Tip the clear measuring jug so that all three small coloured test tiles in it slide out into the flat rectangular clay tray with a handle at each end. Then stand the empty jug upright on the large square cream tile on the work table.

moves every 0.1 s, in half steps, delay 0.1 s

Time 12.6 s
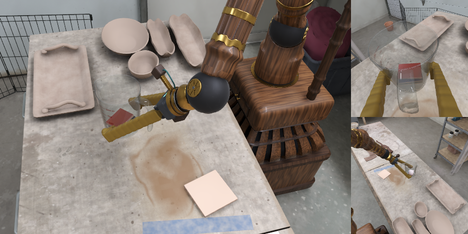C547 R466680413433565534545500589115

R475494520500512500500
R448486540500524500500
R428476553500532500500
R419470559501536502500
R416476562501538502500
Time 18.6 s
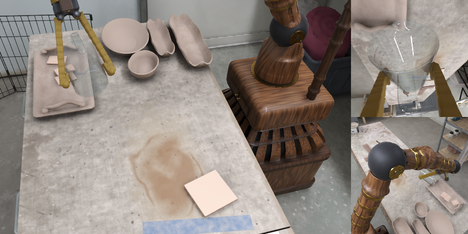C547 R445666437527580446591498542115

R559498456534498518500
R559498456534500518500
R559500458533500516500
R557500458535500515500
R559500458533500516500
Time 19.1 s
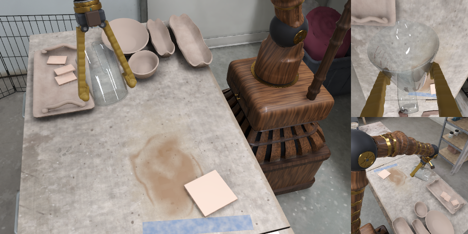C547 R461667425513596475591499542115

R559502456534498518500
R559504458533498516500
R557502456533500516500
R557504456533500516500
R557504458533500516500
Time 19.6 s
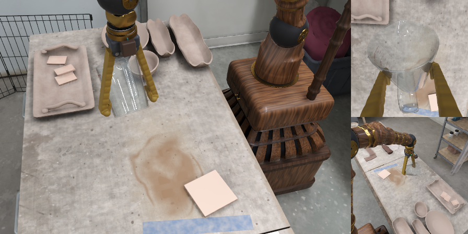C547 R476668413497600506591500542115

R557506458533500516500
R557506458533500516500
R559508456535500515500
R559508456535500515500
R557512458534500513500
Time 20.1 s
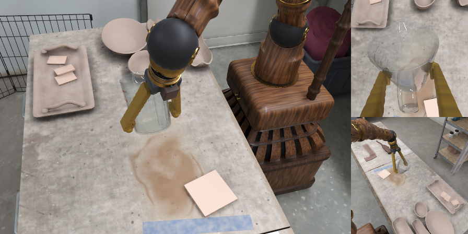C547 R490669403483593533590501543115

R557512456533500514500
R560514455535500515500
R567520450533500516500
R575524443530500513500
R580530439522500509500
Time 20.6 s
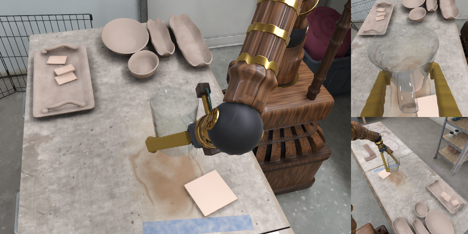C547 R509674389470573561590501544115

R580538439515500505500
R573546444
R565552449
R552556460
R539556471
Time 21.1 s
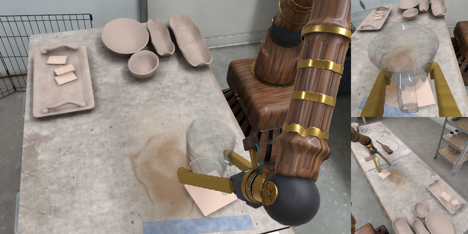C547 R528687374467568566590501544115

R522550484
R510540492
R503522497
hold
R500500500
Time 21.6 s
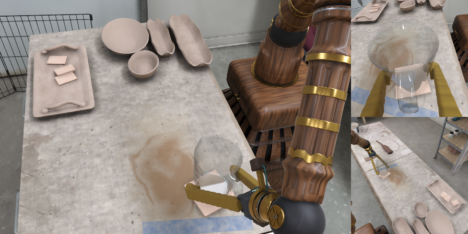C547 R531696372468568566590500544115

hold
R501500502
R499508503503500501500
R496516501505500502500
R498518501
R498516501
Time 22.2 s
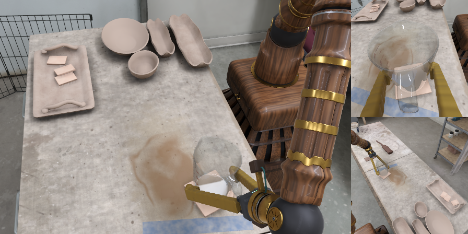C547 R530698372468567567590500543115

R500514500
R500512500
R500508500
R500504500
R500502500
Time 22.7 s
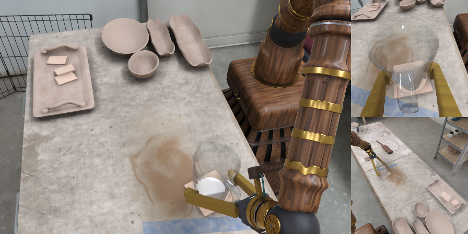C547 R530702372467566567590500544115

hold
hold
R500502500500500500525
hold
hold
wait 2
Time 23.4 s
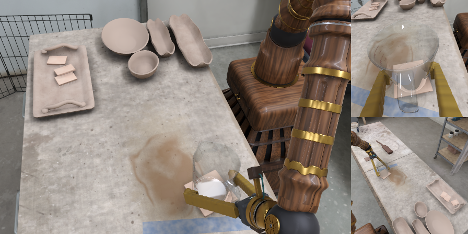C547 R530702372467567567590500544125

hold
hold
hold
R504490492
R512474479
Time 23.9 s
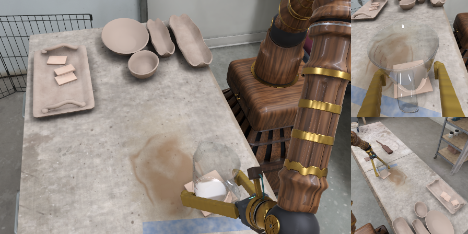C547 R530702372467567567590500544140

R520458461
R524444449
R529434443
R530426441
R528424441
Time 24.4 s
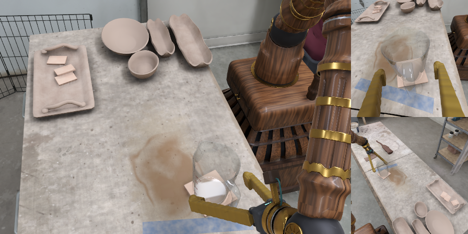C547 R536688360467567567590500544140

R527422444
R524424449
R522428456
R521438463
R516448469
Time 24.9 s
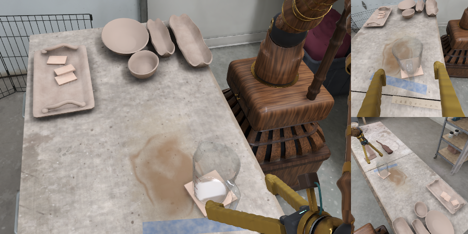C547 R543668346468567566590500544140

R510464480
R503482490
hold
hold
hold
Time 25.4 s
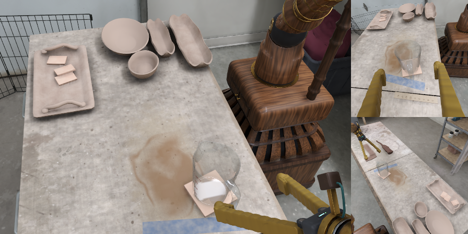C547 R545662342467567567590500544140

hold
hold
hold
hold
hold
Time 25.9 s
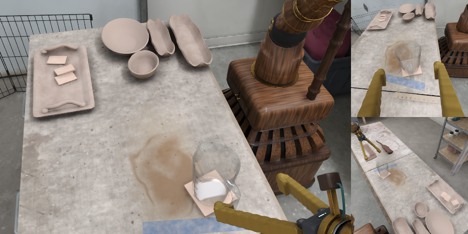C547 R545662342467567567590500544140

hold
hold
hold
hold
hold
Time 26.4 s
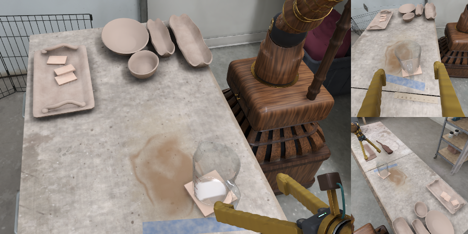C547 R545662342467567567590500544140

done
